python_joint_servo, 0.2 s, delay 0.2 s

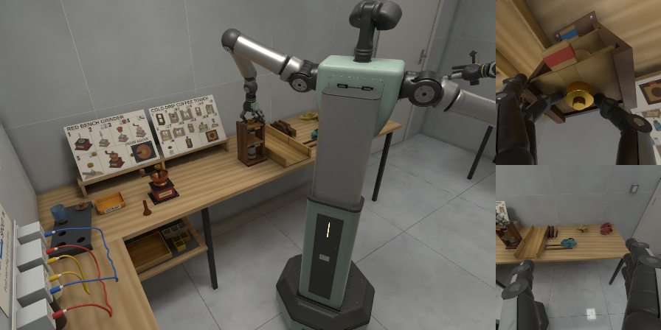R joints 5 71 27 109 -67 33 152, 522 -341 568, 51 79 -34, 85 -52 6, 126, tips 0 -75 145, 23 74 147, 0 74 147, -23 74 147. L joints 26 120 -68 120 -32 -3 40, 291 607 268, 23 13 -96, -51 86 -1, 42, tips 0 31 144, 23 -78 145, 0 -29 146, -23 -79 144. Torso joints 870. Base. Camera -1226 -158 997, 76 40 -52, 45 -89 -3
right.servo_j([0.096, 1.236, 0.468, 1.902, -1.166, 0.570, 2.648])
right.gripper.move(0.126)
right.move_thumb(0.000, -0.075, 0.145)
right.move_index(0.023, 0.074, 0.147)
right.move_middle(0.000, 0.074, 0.147)
right.move_ring(-0.023, 0.074, 0.147)
left.servo_j([0.446, 2.098, -1.184, 2.099, -0.561, -0.056, 0.699])
left.gripper.move(0.042)
left.move_thumb(0.000, 0.031, 0.144)
left.move_index(0.023, -0.078, 0.145)
left.move_middle(0.000, -0.029, 0.146)
left.move_ring(-0.023, -0.079, 0.144)
torso.move(0.870)
base.move(0.000, 0.000, 0.000)

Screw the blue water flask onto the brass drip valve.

right.servo_j([0.094, 1.234, 0.473, 1.903, -1.169, 0.570, 2.648])
left.servo_j([0.477, 2.172, -1.197, 2.111, -0.544, 0.014, 0.685])
left.gripper.move(0.049)
left.move_thumb(0.000, 0.036, 0.145)
left.move_index(0.023, -0.089, 0.139)
left.move_middle(0.000, -0.033, 0.146)
left.move_ring(-0.023, -0.090, 0.138)
